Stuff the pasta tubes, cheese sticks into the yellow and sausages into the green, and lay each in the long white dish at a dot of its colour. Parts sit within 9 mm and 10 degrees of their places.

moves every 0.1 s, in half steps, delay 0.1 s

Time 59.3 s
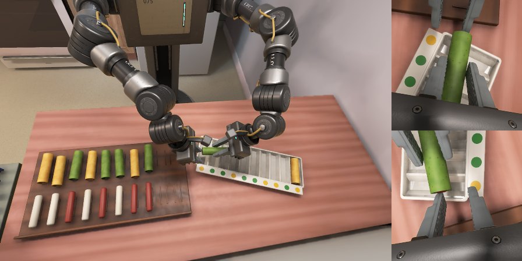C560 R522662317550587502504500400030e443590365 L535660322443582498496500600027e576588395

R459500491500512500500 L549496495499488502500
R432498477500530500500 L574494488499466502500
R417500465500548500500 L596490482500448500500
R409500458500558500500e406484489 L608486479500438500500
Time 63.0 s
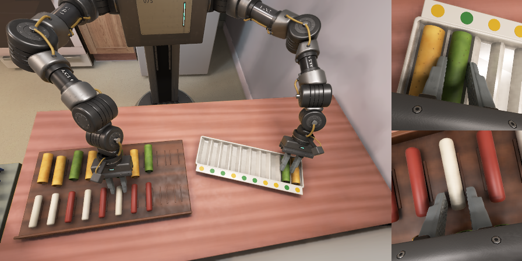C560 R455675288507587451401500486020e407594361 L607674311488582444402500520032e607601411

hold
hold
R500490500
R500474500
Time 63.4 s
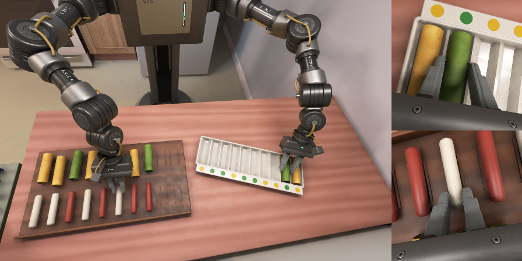C560 R455675288507587451401500486018e407594361 L607674311488582444402500520032e607601412

R500456517 L500494500
R499444547500498500500 L500484500
R497450588500496500500 L500464500
R492472620e438458523 L499444502
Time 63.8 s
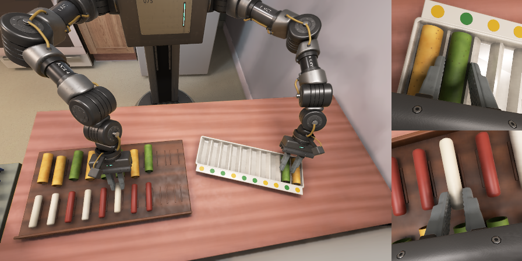C560 R455669291507587451401500485018e404590362 L607673311488582444402500520032e607600412

R491492641501496498500e443464522 L499438502
R493500642503496500500e456472519 L499450502
R494500621502496501500 L500470500
R497502588
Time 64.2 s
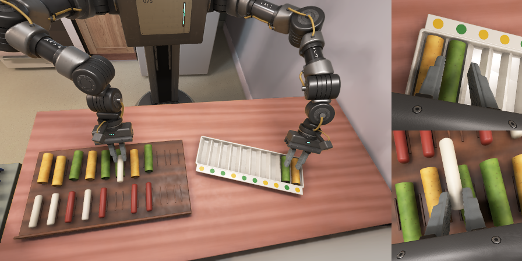C560 R454665315509586450401500483018e393582366 L607663311489582443402500520032e607594413

R497502553502498501500
R499502524 L500500500
hold
hold
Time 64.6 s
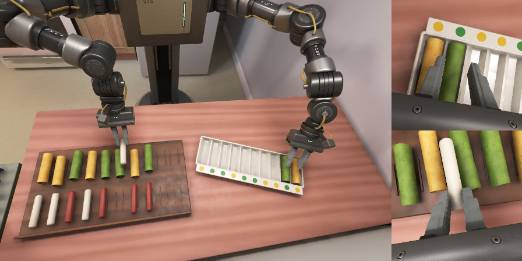C560 R453665327509587451402500481018e391581367 L607662311488582444402500520032e607593413

hold
R503500512 L486498502500506500509
R507500530 L469496501500514500500
R515498559 L446492505500526500500
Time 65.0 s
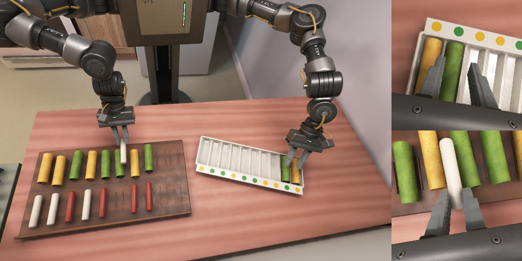C560 R454665329509587451402500481018e392581367 L605662311487582444402500522032e607593413

R521502581 L432488507500532500500
R521520581e546490492 L424488508500538500500
R518542566e545506487 L422488507500538500500
R509550537 L422490507500538500500
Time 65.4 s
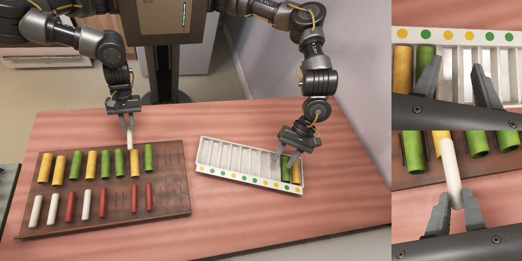C560 R457667342509587451402500481018e397578367 L593660312476582448409500542041e605591412

R503544512 L422490504500538500500
R500524493 L421488505500538500500
R502510481 L421488508500538500500
R504500468 L423488509500536500500
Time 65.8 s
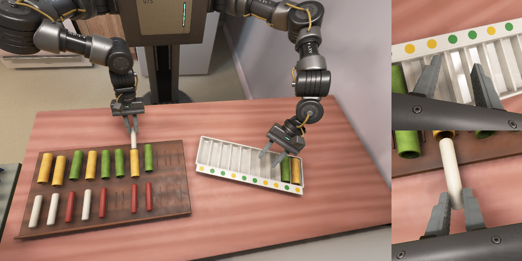C560 R458674344509587451402500481018e402583364 L578658313464582455422500563041e602589410

R509498459 L426488509502536501500
R509498452 L424488508502538501500
R510500450 L424490508500538500500
R510500447 L424490508500538500500
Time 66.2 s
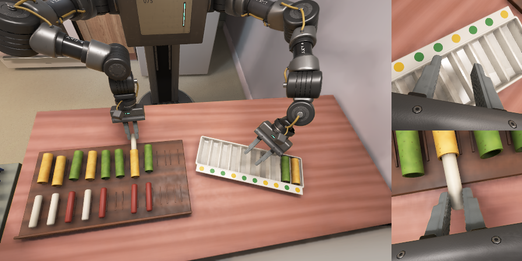C560 R460674337509587451402500481018e400585364 L564656315454582466440500580041e596587406

R509498452498500499500 L426490509500536500500
R507498460 L427488510500536500500
R506496472 L427488510500536500500
R504486485 L426488509500538500500
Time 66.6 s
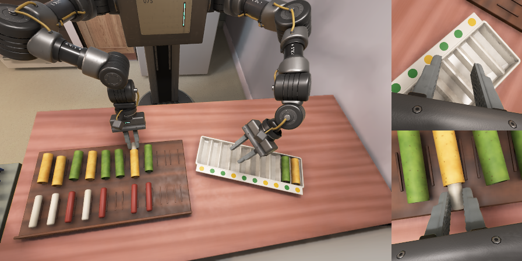C560 R461674328509587451402500481018e400587363 L550654316448582477460500592041e588586401

R502468494 L427490510500536500500
R507444498500494500500e495458514 L438492509500532500500
R515428496500486500500 L454492508500524500500
R540442490500468500500 L475494504
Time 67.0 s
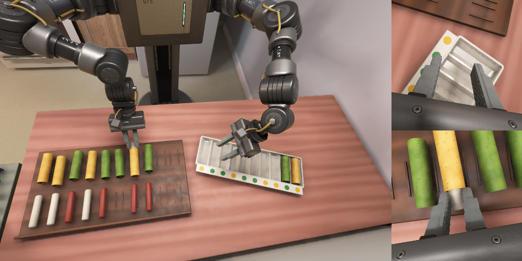C560 R462667326511587451402500479018e400584364 L537652318444582490482500598041e577585396

R562470487500452500500
R576492482500440500500
R580496480498436499500
R579496482498436499500
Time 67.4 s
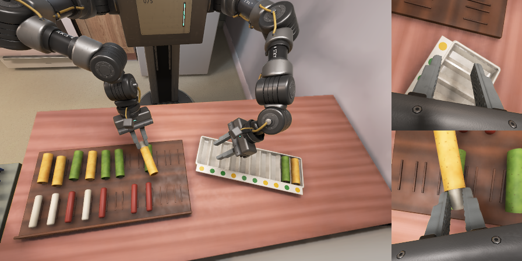C560 R474661324524587457413500450018e400581365 L535651318444582492485500599041e574585395

R578494483498438499500e526510492
R578494486500436497500
R576496485498436499500
R576498485500436500500
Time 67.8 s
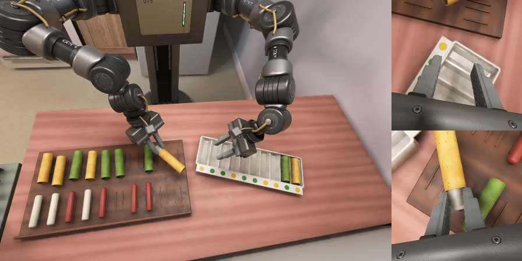C560 R488661321540587471441500419018e404584364 L535651318444582492485500599041e574585395

R575496484500438500500
R574496485500438500500
R571496486498438499500
R568496486498440499500
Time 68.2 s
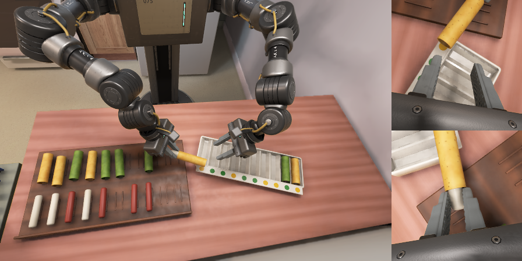C560 R502660318548587489478500402018e416586362 L535651318444582492485500599041e574585395

R562496487498446499500
R547496491500458500500
R531496496500472500500
R514496498
